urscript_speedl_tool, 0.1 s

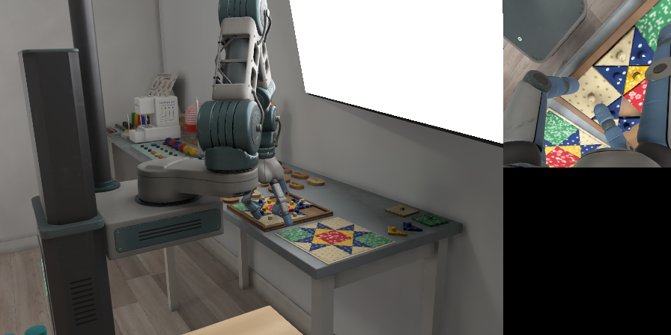R 29 425 1186, 2 100 3, 87 -3 49, 36, tips 0 -28 157, 114 0 146, 0 27 157, -111 0 148. Base. Camera 465, -1 24 97, 100 3 0

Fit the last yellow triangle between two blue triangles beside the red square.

speedl(in_tool([-0.020, 0.023, -0.073, 0.00, 0.00, 0.00]), a=5)
rq_move(196)
set_thumb([0.000, 0.000, 0.000])
set_index([0.015, 0.000, -0.011])
set_middle([0.000, 0.000, 0.000])
set_ring([0.000, 0.000, 0.000])
set_base([0.000, 0.000, 0.00])
